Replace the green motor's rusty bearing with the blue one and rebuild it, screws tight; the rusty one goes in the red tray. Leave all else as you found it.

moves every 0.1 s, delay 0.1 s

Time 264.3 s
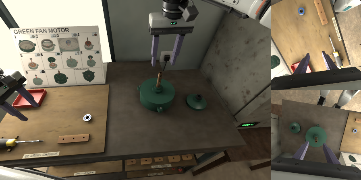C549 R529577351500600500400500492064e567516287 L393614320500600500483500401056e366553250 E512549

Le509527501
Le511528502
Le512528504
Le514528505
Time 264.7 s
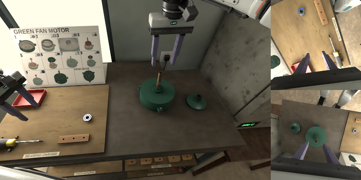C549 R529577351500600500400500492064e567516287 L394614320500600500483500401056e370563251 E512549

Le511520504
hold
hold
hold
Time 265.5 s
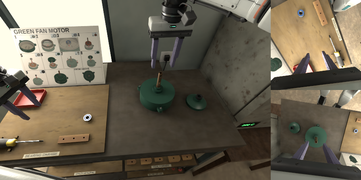C549 R529580351500600501400500492064e568518287 L396613321500600499477499403056e372567254 E512549

R500539500 L536493520500524499500e506491531
R500539500 L538493521501525499500
R500539500 L541493521501527499500e520510535
R500541500 L545493519500530499500e520502537
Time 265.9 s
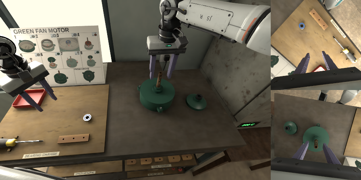C549 R528596351500600500400500492064e570525288 L411610329499600499445499416056e374562267 E512549

R500539500500500501500 L548493516500532499484e520496536
R499529500 L550494511501532499500e519493532
R500516500500500500460 L551496505501532499500e518490529
R500506500500500500460 L551498498500532500500e518489527
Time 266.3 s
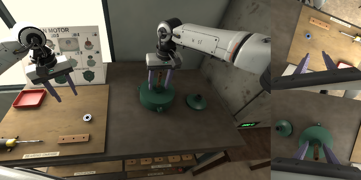C549 R528612351500600500400500492064e569534289 L432608336500600499413499450056e384562283 E512549

R500501500500500500460 L551498493500531499500e518488525
R500500500500500500465 L549499490500529499500e518489522
L541500489500525499500e517490519
L528500492500518499500e512492513
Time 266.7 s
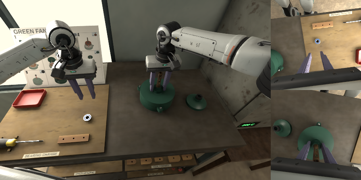C549 R528614351500600500400500492049e569535289 L456607333499600500400499500040e394556296 E512549

L516500496500510499500
L507500498
hold
L500500500500500500500
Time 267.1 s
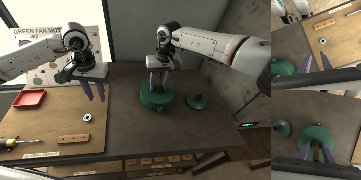C549 R528614351500600500400500492049e569535289 L462607331500600500401500513040e396555298 E512549

hold
hold
L499500500
hold
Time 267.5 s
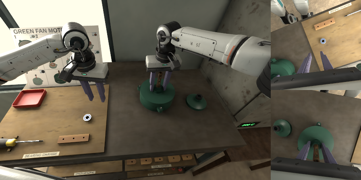C549 R528614351500600500400500492049e569535289 L462607331500600500401500513040e396555298 E512549

hold
hold
R500497499
R500494499
R500491500
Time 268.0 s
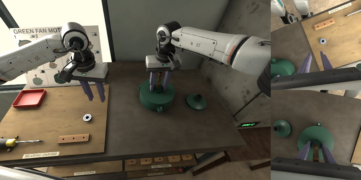C549 R528613351500600500400500492049e569534289 L462607331500600500401500513040e396555298 E512549

R500491500
R500494500
R500495500
hold
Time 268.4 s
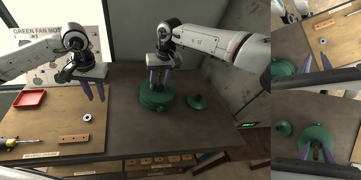C549 R528611351500600500400500492049e569533289 L462607331500600500401500513040e396555298 E512549

hold
R500498500
R500493501
R500485500
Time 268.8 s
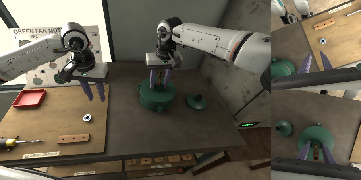C549 R528610351500600500400500492049e569532289 L462607331500600500401500513040e396555298 E512549

R500472500
R500461500
R499454500
R499452499
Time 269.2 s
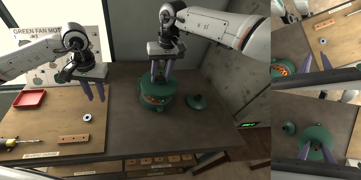C549 R528597351500600500400500492049e570527288 L462607331500600500401500513040e396555298 E512549

R500451499
R501452499
R507459499
R517468498
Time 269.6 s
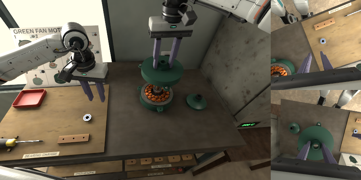C549 R529577351500600500400500492049e568518287 L462607331500600500401500513040e396555298 E512549

R534484496
R549498494
R557506493
R556509493
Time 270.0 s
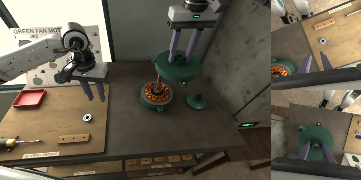C549 R545572348500600500400500492049e579514284 L462607331500600500401500513040e396555298 E512549

R553514493e538505485
R550518494e533506485
R545523494
R538525495
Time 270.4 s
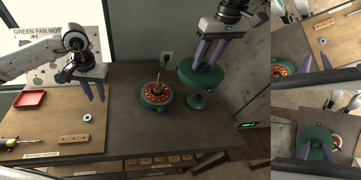C549 R568579346500600500400500492049e596517277 L462607331500600500401500513040e396555298 E512549

R526520496 L500500500
R515512498
R506504499
hold
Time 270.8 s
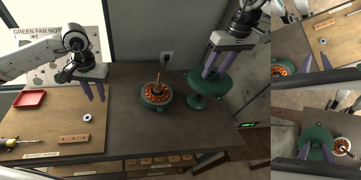C549 R578588344500600500400500492049e603521274 L462607331500600500401500513040e396555298 E512549

R500499500
hold
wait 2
R499506500
R499517500
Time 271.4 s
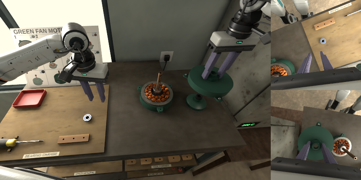C549 R578588344500600500400500492049e604522274 L462607331500600500401500513040e396555298 E512549

R500531499
R501541500
R500548500
R500547500
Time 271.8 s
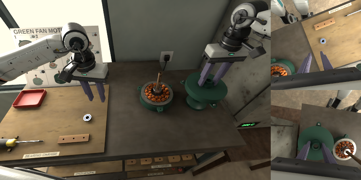C549 R578601344500600500400500492049e604528274 L462607331500600500401500513040e396555298 E512549

R500537500
R500524500501500500500
R500514500
R500509499
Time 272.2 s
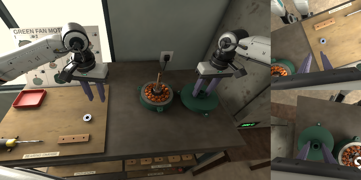C549 R578619344500600500400500492049e604537275 L462607331500600500401500513040e396555298 E512549

R500504500
hold
hold
R500500500500500500517
hold
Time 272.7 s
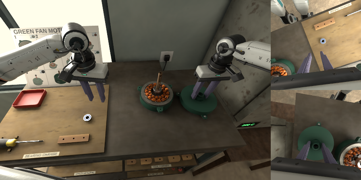C549 R578621344500600500400500492049e603537275 L462607331500600500401500513040e396555298 E512549

hold
hold
R500499500
R500493500
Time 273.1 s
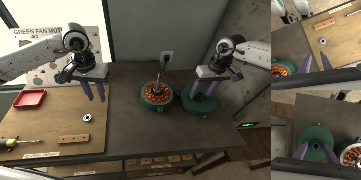C549 R578621344500600500400500492066e603537275 L462607331500600500401500513040e396555298 E512549

R499483500
R494469500500504500500
R486457501500508500500e496475502
R474452503500516500500
